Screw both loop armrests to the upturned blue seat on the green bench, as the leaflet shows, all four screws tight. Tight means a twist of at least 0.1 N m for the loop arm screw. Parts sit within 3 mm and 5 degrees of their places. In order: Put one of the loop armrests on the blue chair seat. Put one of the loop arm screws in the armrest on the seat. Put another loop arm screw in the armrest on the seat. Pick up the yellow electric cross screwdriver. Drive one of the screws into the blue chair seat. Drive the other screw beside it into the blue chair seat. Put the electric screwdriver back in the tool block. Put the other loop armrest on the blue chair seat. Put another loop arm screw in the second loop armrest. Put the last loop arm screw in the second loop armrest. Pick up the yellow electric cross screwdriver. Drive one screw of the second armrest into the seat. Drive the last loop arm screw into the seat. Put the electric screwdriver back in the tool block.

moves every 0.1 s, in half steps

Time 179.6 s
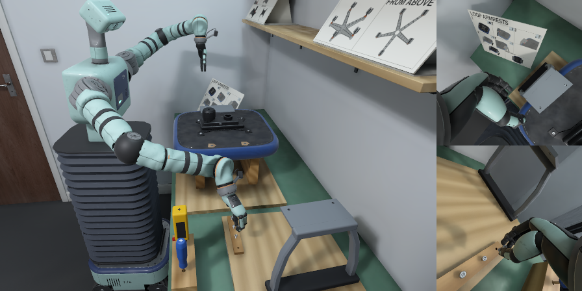C530 R518670413501600500547500412005t513530604i520548605m506548605e437601417 L483584601508573433509432427051t512493604i518428605m503429605e421554652

R499428573500496500500t500505499i500498500m500498500
R499428576501496502500t500506498i500497499m500498499e514468503
R499428576501498502500e521466510
R498428579501496502500t500504499m499497499
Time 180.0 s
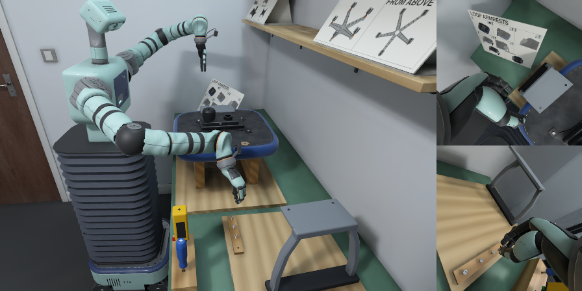C530 R518657427501600500549500413004t513531604i520547605m506548605e439594416 L483584601508573433509432427051t512493604i518428605m503429605e421554652

R498426579
R497428577501496502500t500505499
R498430579500492500500m500498499
R498432582500490500500t500504499
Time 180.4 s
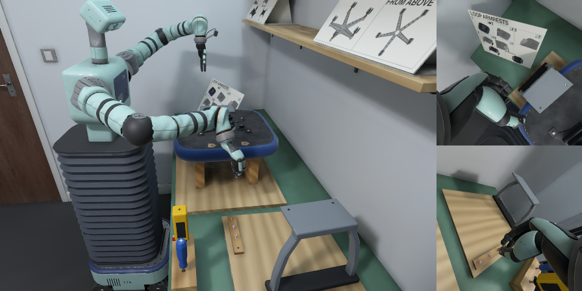C530 R517641445501600500553500415003t513531604i520547605m505547605e444588420 L483584601508573433509432427051t512493604i518428605m503429605e421554652

R499436583501488502500t500503499i499499499m500499499
R497438584501484502500t500502500i500499500
R497440584500478500500t500501500m500499500
R498444586500476500500t500503499
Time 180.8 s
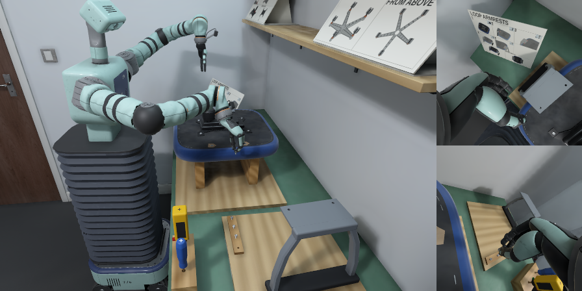C530 R517626466501600500565500424005t513531605i520548605m505548605e450582427 L483584601508573433509432427051t512493604i518428605m503429605e421554652

R498448589501472502500t500502499
R498448589501470502500
R496452590500468500500t500501500i499499500
R496454590500466500500t500501500m500500499
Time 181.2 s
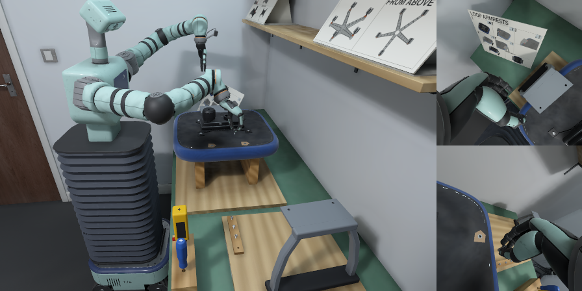C530 R517617484500600500579500439005t513530604i520548606m505548605e456578436 L483584601508573433509432427051t512493604i518428605m503429605e421554652

R498454589502464499500
R498454589502464499500t500501500
R496456590500464500500
R496456590500464500500m500500501
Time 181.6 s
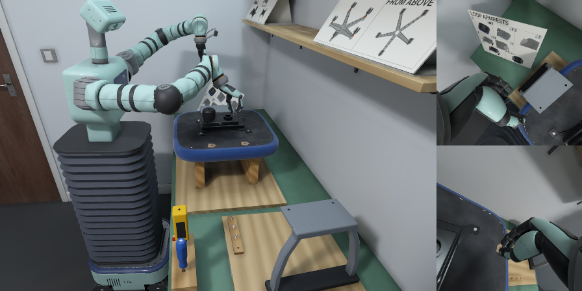C530 R517606507500600499594500467006t513530605i520548606m505548604e461575447 L483584601508573433509432427051t512493604i518428605m503429605e421554652

R498456589502464499500e518500558
R497458587503464501500i500500499
R497466587502464499500t500501500
R497478584502466499500
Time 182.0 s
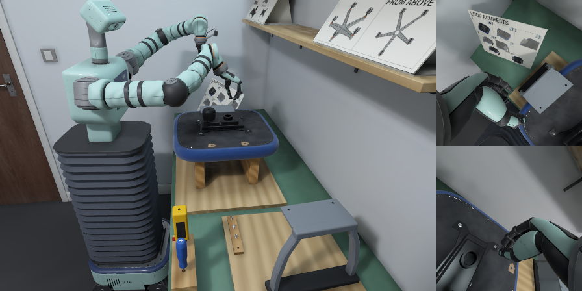C530 R517599527499600500600501494006t513530605i520548605m505548606e464574460 L483584601508573433509432427051t512493604i518428605m503429605e421554652

R498490582502466499500
R497502580502464499500
R497514577502464499500
R499524576502464499500
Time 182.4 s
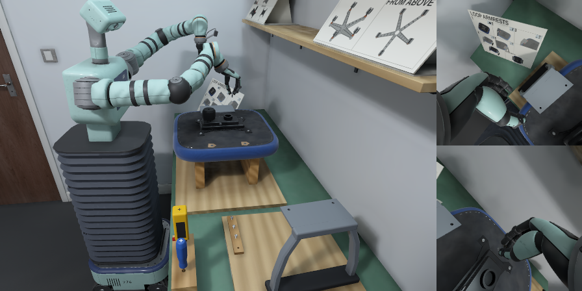C530 R517600546499600499598501522006t513530605i520548605m505548606e465576473 L483584601508573433509432427051t512493604i518428605m503429605e421554652

R498536574502464499500
R496548573502464499500
R498558572502466499500
R497564570502466499500
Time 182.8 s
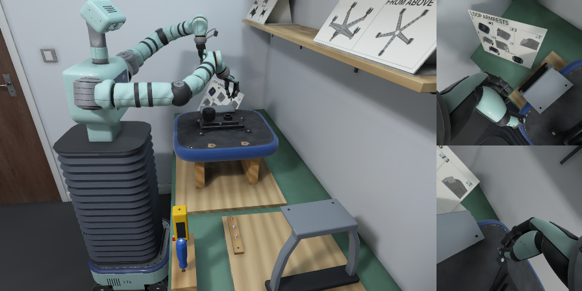C530 R517612563499600499588502547006t513530605i520548605m505548606e464583485 L483584601508573433509432427051t512493604i518428605m503429605e421554652

R497562563503468498500
R498556554503472498500
R498542540502478499500
R498528526502484499500
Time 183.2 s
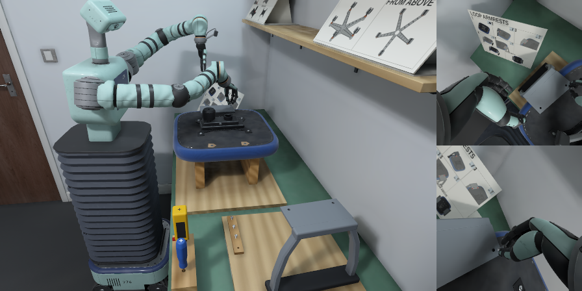C530 R517623575499600500577501564006t513530605i520548605m505548606e461588496 L483584601508573433509432427051t512493604i518428605m503429605e421554652

R498514511
hold
hold
hold
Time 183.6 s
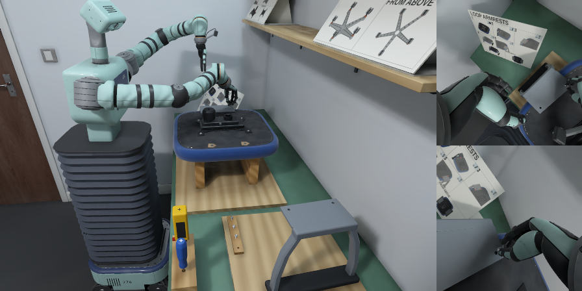C530 R517625576499600500576500565006t513530605i520548605m505548606e460589498 L483584601508573433509432427051t512493604i518428605m503429605e421554652

R496496498
hold
R498500497
R497506492
R496508491
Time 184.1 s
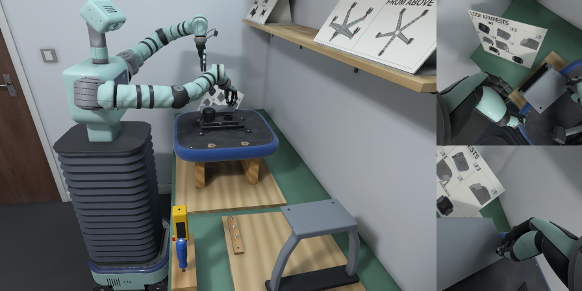C530 R517626575499600500576500565006t513530605i520548605m505548606e460590497 L483584601508573433509432427051t512493604i518428605m503429605e421554652

R497508492
R499506496
R501504497
R499502498
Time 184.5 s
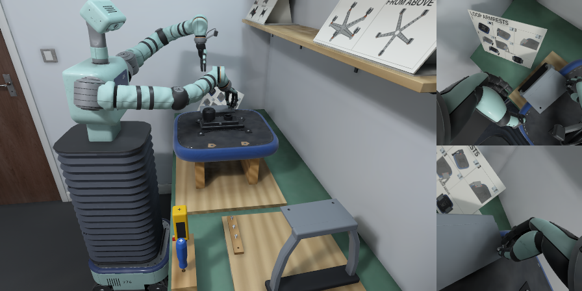C530 R517628575500600500576500565006t513530605i520548605m505548606e460591497 L483584601508573433509432427051t512493604i518428605m503429605e421554652

R498502497
R498502497
hold
hold
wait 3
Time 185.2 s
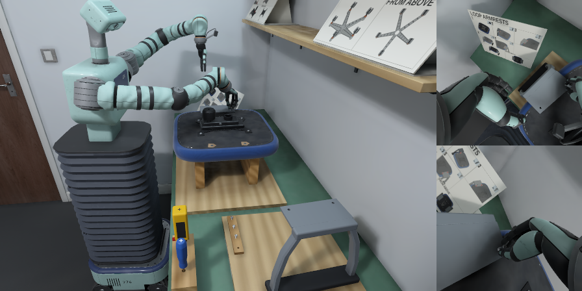C530 R517629575500600500576500565006t513530605i520548605m505548606e460591497 L483584601508573433509432427051t512493604i518428605m503429605e421554652

R495496493
hold
hold
hold
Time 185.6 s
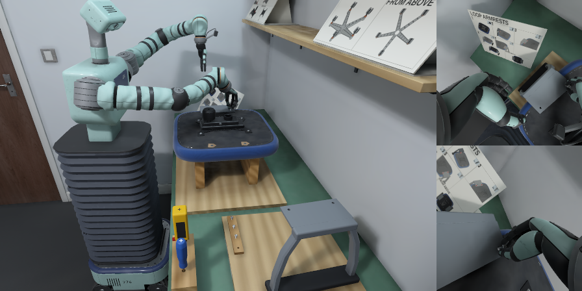C530 R517629574500600500576500565006t513530605i520548605m505548606e460592496 L483584601508573433509432427051t512493604i518428605m503429605e421554652

hold
R497498499
hold
R499498498
R499500498
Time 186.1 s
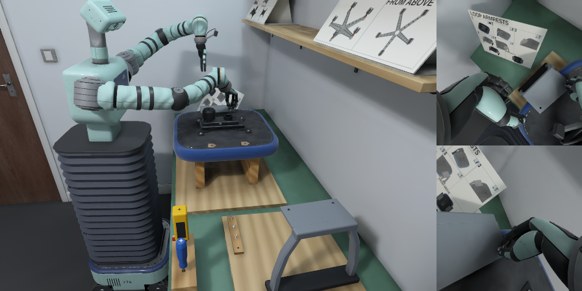C530 R517629575499600500576500565006t513530605i520548605m505548606e460592497 L483584601508573433509432427051t512493604i518428605m503429605e421554652

hold
R496500498
R498500497
R498500497
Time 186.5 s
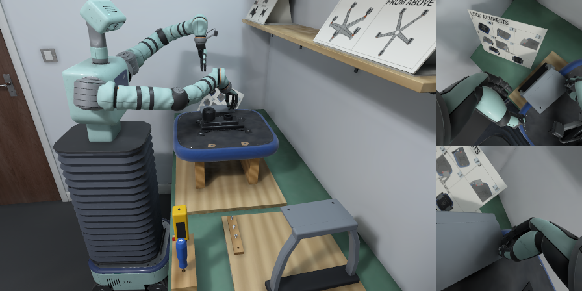C530 R518630575499600500576500565006t513530605i520548605m505548606e460592497 L483584601508573433509432427051t512493604i518428605m503429605e421554652

R496500498
hold
hold
R498496497
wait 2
